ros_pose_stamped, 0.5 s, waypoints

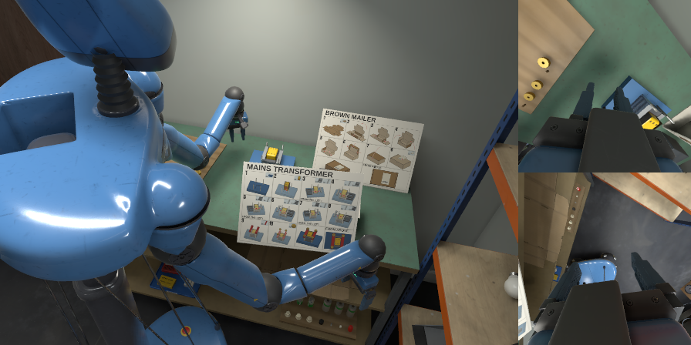R 590 -241 906, 0 0 -100, 0 -100 0, 94. L 489 578 977, 8 6 -99, 99 -15 7, 38. Base. Camera 34 -693 1936, 31 69 -65, 92 -38 4
right_pose: {position: {x: 0.5900, y: -0.2415, z: 0.9062}, orientation: {x: 1.000, y: 0.000, z: 0.000, w: 0.000}}
right_gripper: {position: 0.0940}
left_pose: {position: {x: 0.4894, y: 0.5776, z: 0.9771}, orientation: {x: 0.757, y: 0.651, z: 0.052, w: 0.002}}
left_gripper: {position: 0.0382}
base: {forward: 0.0000, left: 0.0000, turn_left: 0.000}

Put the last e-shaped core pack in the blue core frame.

right_pose: {position: {x: 0.5901, y: -0.2416, z: 0.9060}, orientation: {x: 1.000, y: 0.000, z: 0.000, w: 0.000}}
left_pose: {position: {x: 0.3295, y: 0.6528, z: 0.9459}, orientation: {x: 0.536, y: 0.842, z: 0.052, w: -0.002}}
base: {forward: 0.0000, left: -0.0001, turn_left: 0.000}
